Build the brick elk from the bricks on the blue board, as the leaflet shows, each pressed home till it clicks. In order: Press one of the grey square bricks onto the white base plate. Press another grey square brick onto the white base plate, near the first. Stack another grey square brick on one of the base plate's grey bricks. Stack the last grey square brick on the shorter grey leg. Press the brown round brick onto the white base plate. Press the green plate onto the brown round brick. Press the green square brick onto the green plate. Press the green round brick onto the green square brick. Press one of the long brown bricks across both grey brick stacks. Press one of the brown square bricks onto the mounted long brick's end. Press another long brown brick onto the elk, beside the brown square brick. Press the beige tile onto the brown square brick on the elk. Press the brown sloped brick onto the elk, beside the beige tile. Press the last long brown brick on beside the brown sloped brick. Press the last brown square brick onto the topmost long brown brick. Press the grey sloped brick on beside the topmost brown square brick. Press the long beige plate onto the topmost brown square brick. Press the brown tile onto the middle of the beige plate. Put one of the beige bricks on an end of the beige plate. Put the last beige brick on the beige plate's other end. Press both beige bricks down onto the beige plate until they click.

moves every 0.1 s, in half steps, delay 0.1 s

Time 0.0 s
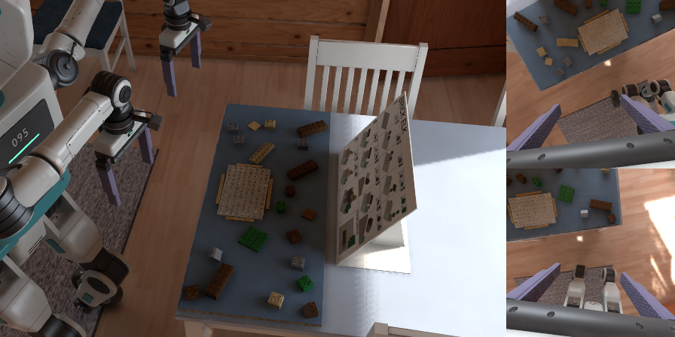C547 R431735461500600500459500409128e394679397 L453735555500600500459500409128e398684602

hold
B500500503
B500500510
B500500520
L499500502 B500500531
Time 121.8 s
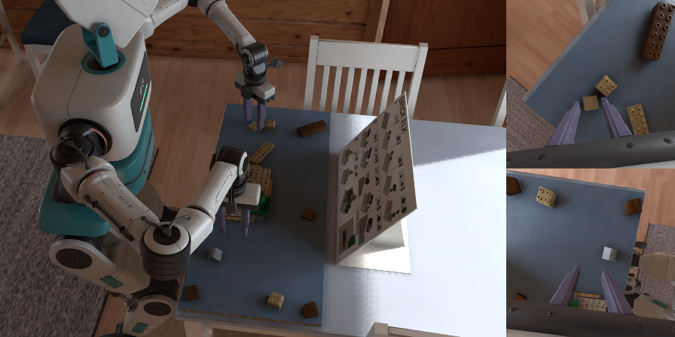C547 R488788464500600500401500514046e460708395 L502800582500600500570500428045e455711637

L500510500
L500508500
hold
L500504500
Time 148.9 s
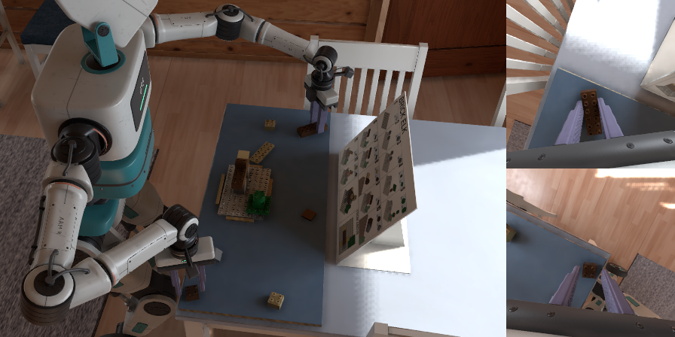C547 R462796427500600501402500482046e411711374 L553801579500600500541500409030e483718602

L482458479500492500500
L466456461499484502500
L451460444499476502500
L438462430499472502500
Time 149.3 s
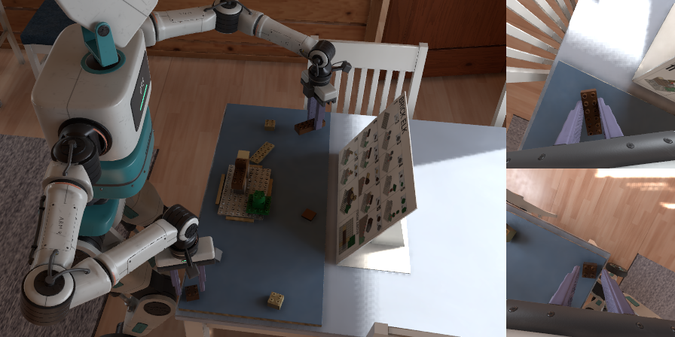C547 R462796427500600501402500482046e411711374 L549793574500600500547500412030e481714606

L432464424499470502500
L433464423499468502500
L433464423499468502500
L431464422499468502500
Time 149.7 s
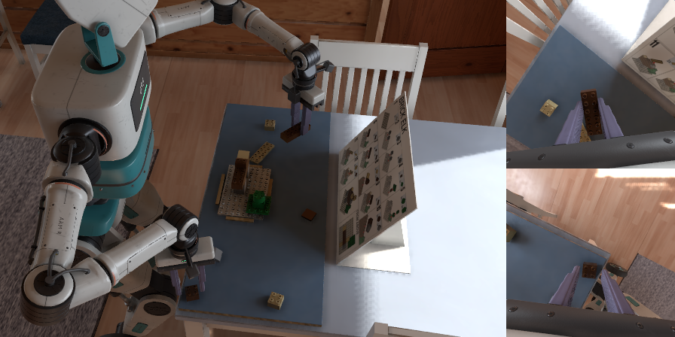C547 R462796427500600501402500482046e411711374 L535785558500600500565500424030e480709609

L433464423499468502500
L433464423499468502500
L433464423499468502500
L432464424500468500500e514470462
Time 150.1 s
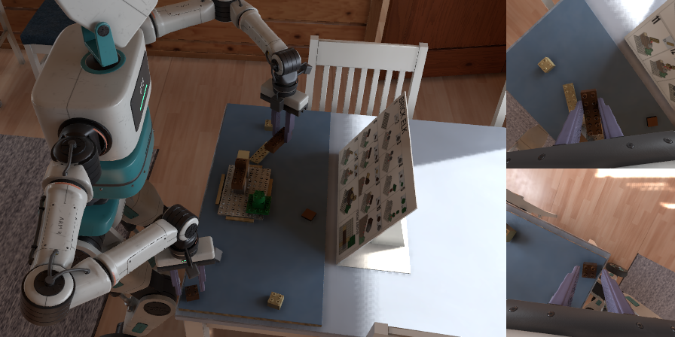C547 R462796427500600501402500482046e411711374 L520777541500600500581500442030e481705606

L431470422500468500500
L431478422499468502500
L431488422499468502500
L433498423499468502500
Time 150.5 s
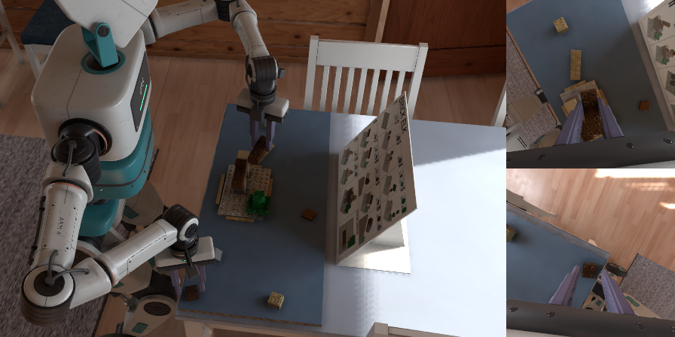C547 R462796427500600501402500482046e411711374 L503770522500600501594500466030e486700593

L442506435498472499500
L455512448498478499500
L473524470499488502500
L487534486499494502500
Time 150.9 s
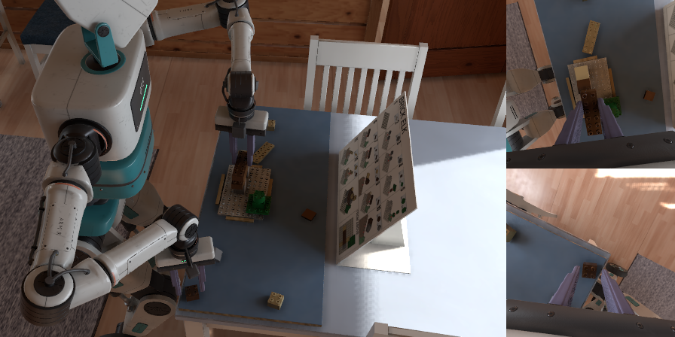C547 R462796427500600501402500482046e411711374 L492771510501600500598499483030e487699585

L496528495
L498518499
hold
hold
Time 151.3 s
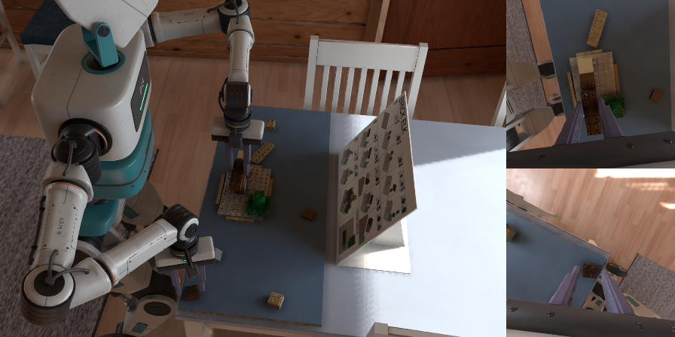C547 R462796427500600501402500482046e411711374 L491777508500600500599500485030e488703583

hold
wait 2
L501504503
L501506503
L501508503
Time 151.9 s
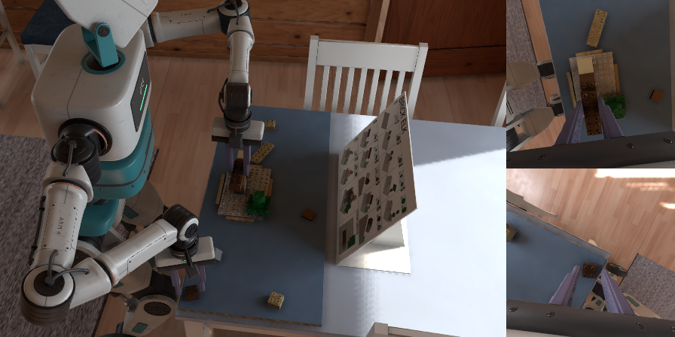C547 R462796427500600501402500482046e411711374 L491778508500600500599500485030e488703583

L500506500
L500504500
L499502502
L499502502
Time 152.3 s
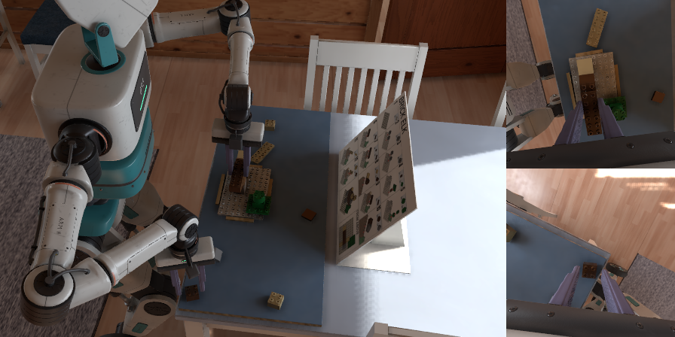C547 R462796427500600501402500482046e411711374 L491779509500600500599500485030e488703583

L500502500
hold
L500504500
L500508500
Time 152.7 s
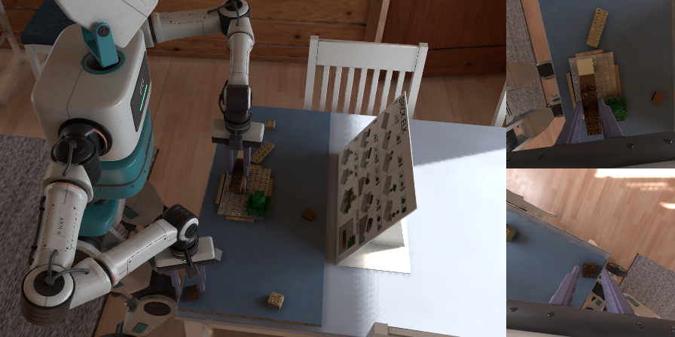C547 R462796427500600501402500482046e411711374 L491779509500600500599500485030e488704583

L500514500
L500522500500500500500
L500526500
L500526500
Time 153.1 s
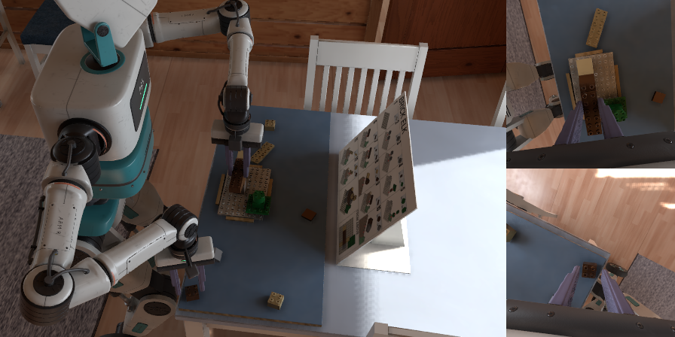C547 R462796427501600501402501482046e411711374 L491780509501600500599499485030e488704583

hold
hold
L500512500
L500504500500500500515
L500502500
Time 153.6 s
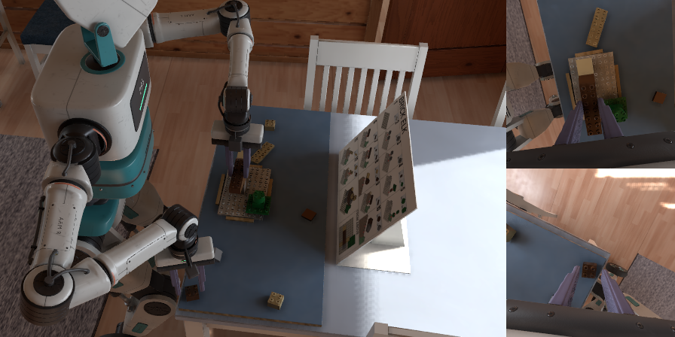C547 R462796427500600501402500482046e411711374 L491781509500600500599500485030e488704583

hold
hold
hold
hold
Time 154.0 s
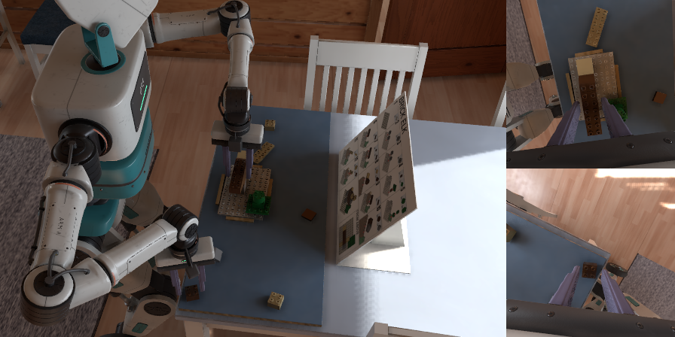C547 R462796427500600501402500482046e411711374 L491781509500600500599500485045e488704583

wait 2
L500484500
L501468503
L503460515
L507462533
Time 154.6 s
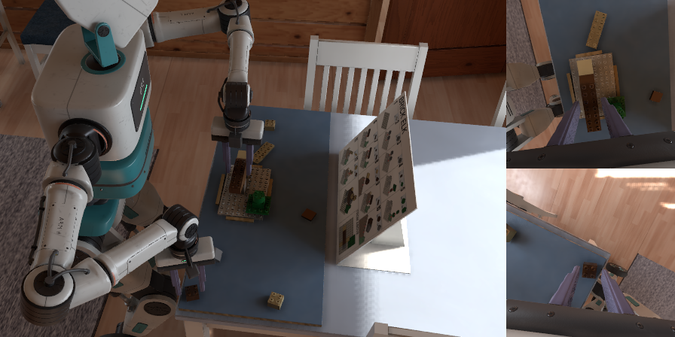C547 R462796427500600501402500482046e411711374 L491775510501600500599499485045e488701585

L513476560
L518492580
L520508597
L522518603e465506590
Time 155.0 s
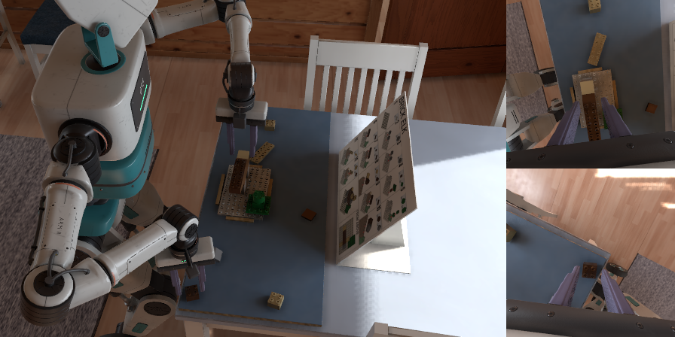C547 R462796427500600501402500482046e411711374 L494772523501600500599499485045e485700595

L523522604
L523524604
L522526603
L523526601
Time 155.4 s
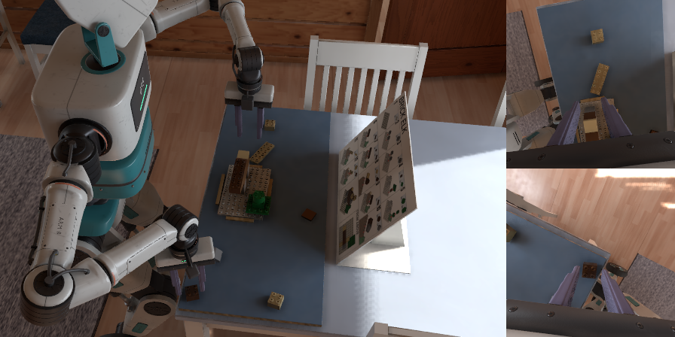C547 R462796427500600501402501482046e411711374 L499778549501600500599499485045e473704619

L520526593
L518526580
L513530552
L505532528
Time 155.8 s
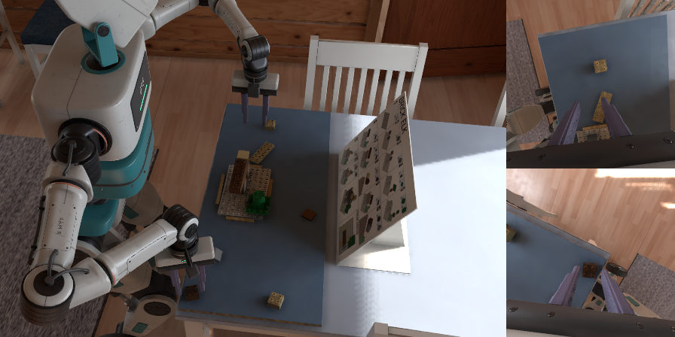C547 R462796427500600501402500482046e411711374 L503783565500600500599500485045e465706628

L502526513
L503516504
L502508501
hold
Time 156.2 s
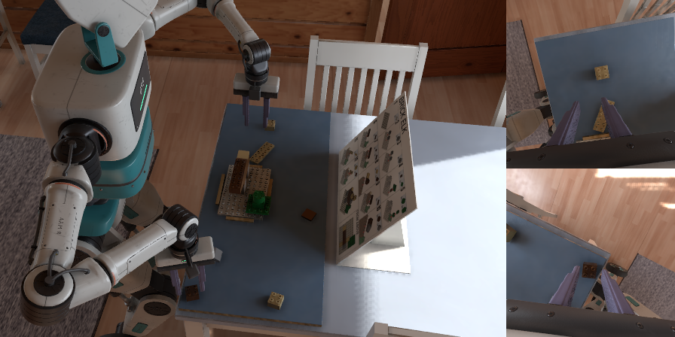C547 R462796427500600501402500482046e411711374 L503788568500600500599500485045e463709630

hold
hold
R501500503500498500500
R503502504499494502500
R503504504499494502500
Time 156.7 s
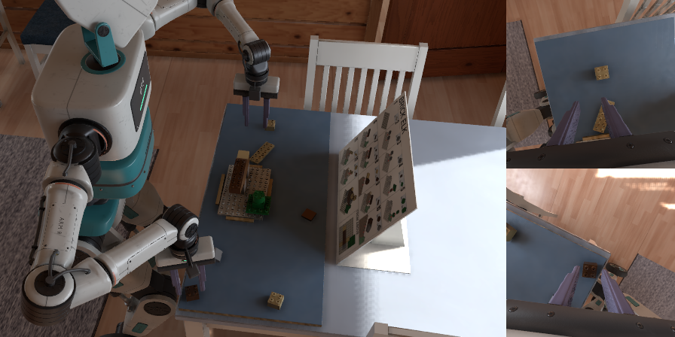C547 R462796427500600501402500481046e411711374 L503788568500600500599500485045e463709630

R504508502
R502510501
R500512500
R500512500
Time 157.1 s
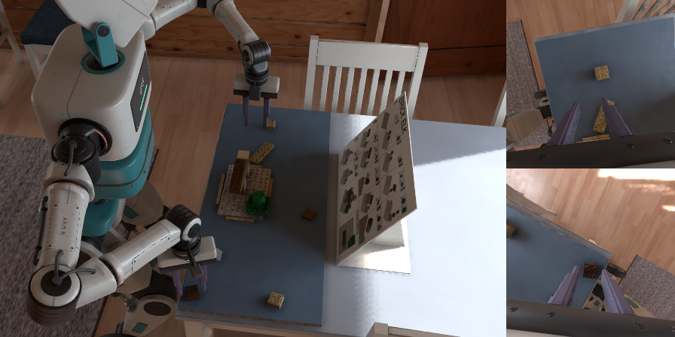C547 R463798428499600500402500479046e413712374 L503788568500600500599500485045e463709630

R500512500
R500510500
R500510500
R500510500
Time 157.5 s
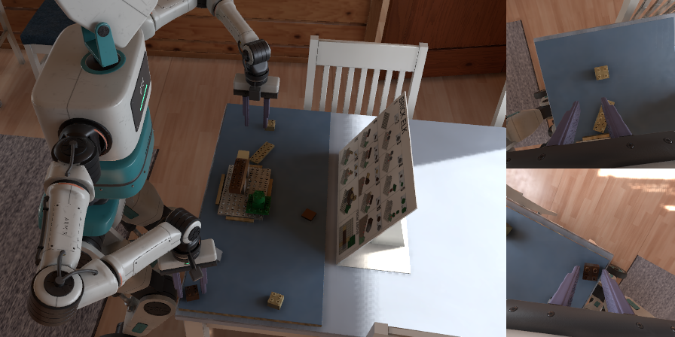C547 R463800428500600500402500479046e414712375 L503788568500600500599500485045e463709630

R500508500
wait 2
R500500500500500500460
R500500500500500500460
R500500500500500500460
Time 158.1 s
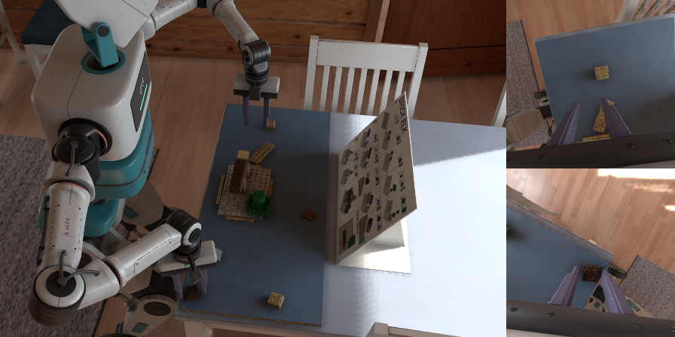C547 R463801428500600500402500479046e415712375 L503788568500600500599500485045e463709630

hold
R500500500500500500460
R500500500500500500490
R500500500500500500490
R500500500500500500490
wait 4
R502486501
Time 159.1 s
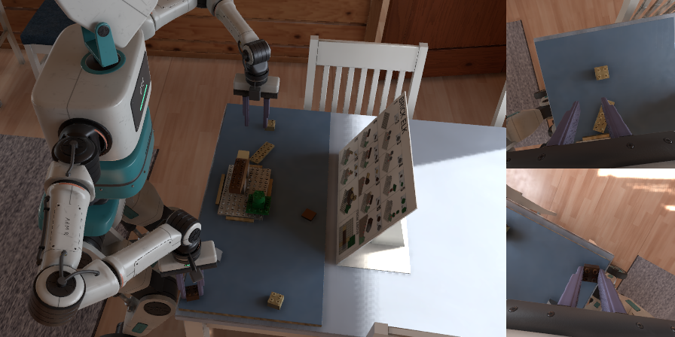C547 R463801428500600500402500479031e415712375 L503788568500600500599500485045e463709630

R503470506
R507458524498502499500
R515456544500506500500
R525458568500510500500
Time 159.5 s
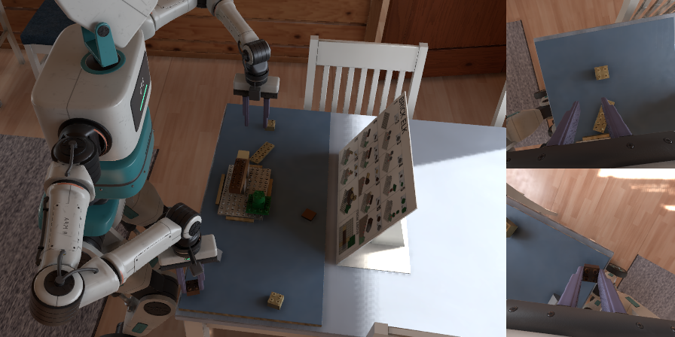C547 R463796430500600500402500480031e416711375 L503788568501600500599500485045e463709630

R531460585500512500500e611488526
R535462592500512500500e620482538
R535462592502512501500e612480549 L500502500499500502500
R534462593503512499500e605482559
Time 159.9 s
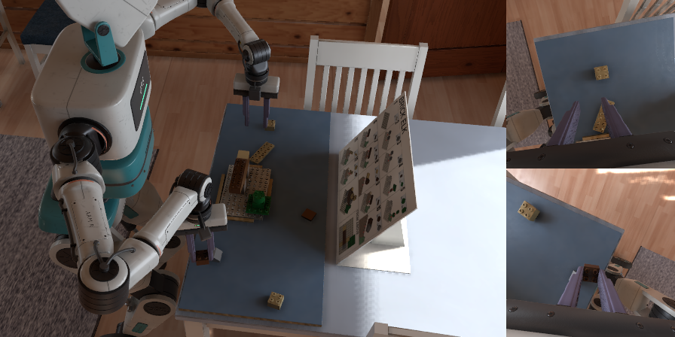C547 R471786450500600499401500489031e444708383 L503788568500600500599500485045e463708630

R534462593501512498500e597478564
R532462592500512500500
R534462593502514501500 Le501492498
R534462593503514499500
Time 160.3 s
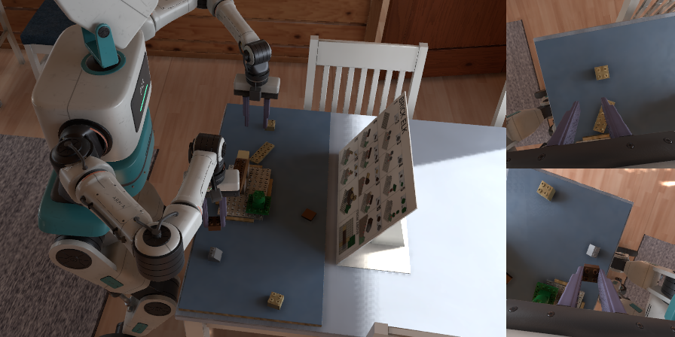C547 R477778467500600499400500497031e460705395 L503788568500600500599500485045e463709630

R534464593501512498500
R534470593501512498500
R534476593503512499500
R530484582503510499500
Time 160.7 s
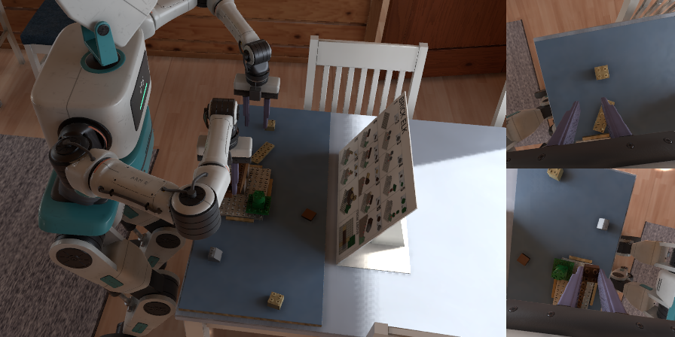C547 R484771488500600499400500507031e474700414 L503788568500600500599500485045e463708630

R525494568501508498500
R516510545501506498500
R511522526501504498500
R505522512
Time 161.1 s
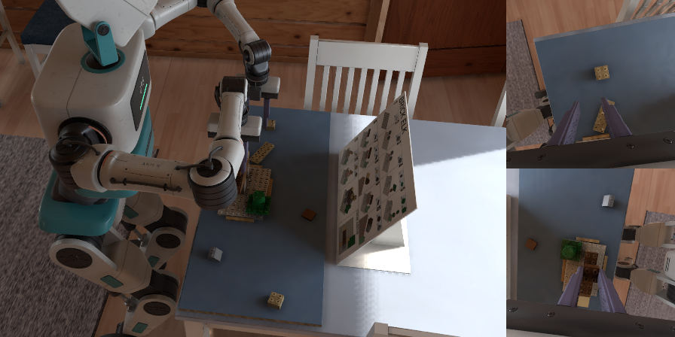C547 R489769503500600499401500514031e481699429 L503788568500600500599500485045e463708630

R503514504
R500508500
hold
hold
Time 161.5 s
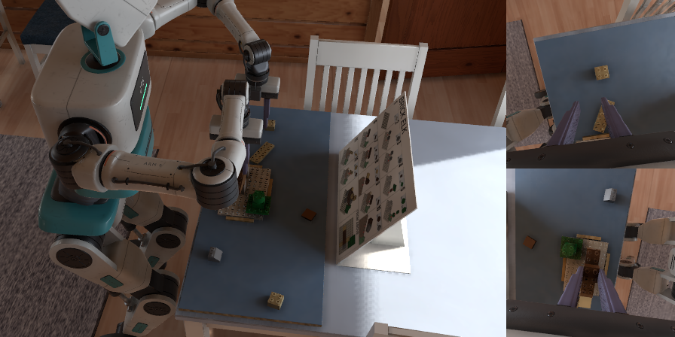C547 R490773505501600500401501514031e481701430 L503788568500600500599500485045e463708630

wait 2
R500502500
R502506501500502500500
R501508503
R499508502
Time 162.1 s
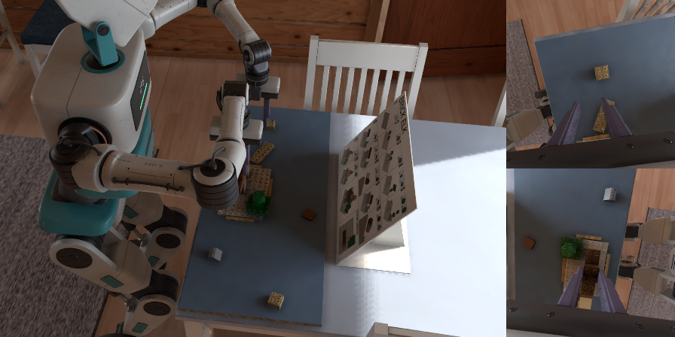C547 R490774505500600500401500515031e481701430 L503788568500600500599500485045e463708630

R500508500
R500506500
R500508500502500501500
R500512500
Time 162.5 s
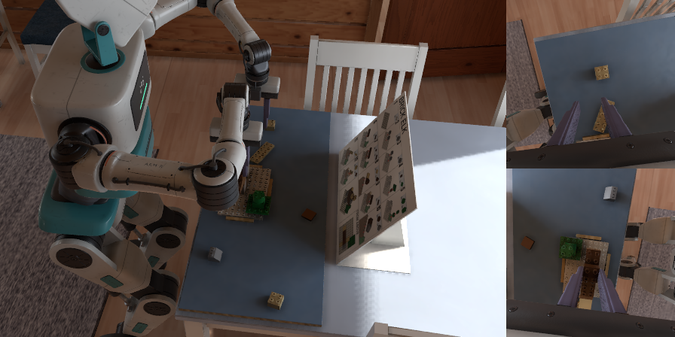C547 R490775505500600500401500515031e481702430 L503788568500600500599500485045e463708630

R500516500
R500518500
R500516500
hold
hold
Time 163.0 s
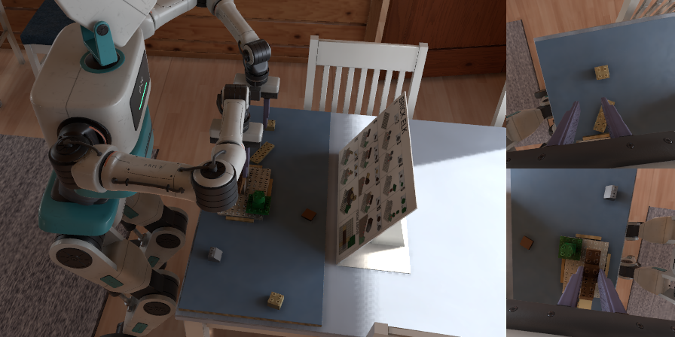C547 R490776505500600501401500515031e481703430 L503788568500600500599500485045e463708630

R500508500
R500502500500500500515
hold
L500498500
R500500500
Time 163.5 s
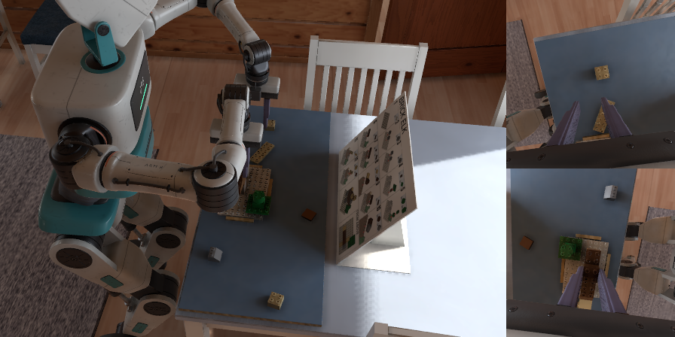C547 R490776505500600501401500515031e481703430 L503788568500600500599500485045e463708630

R500500500
hold
hold
hold
R500484500
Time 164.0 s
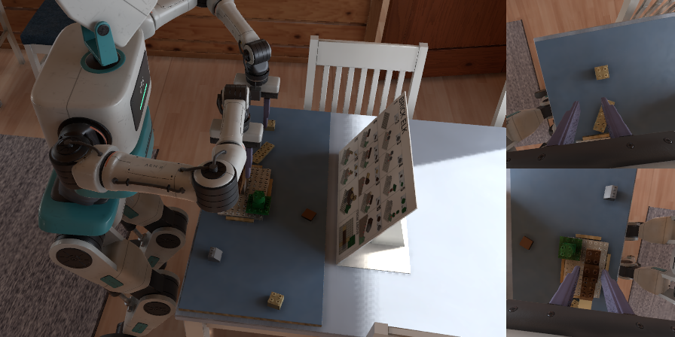C547 R490776505500600501401500515046e481703430 L503788568500600500599500485045e463708630

R498470499
R497464494497494501500
R497466485497488501500
R496474478500480500500
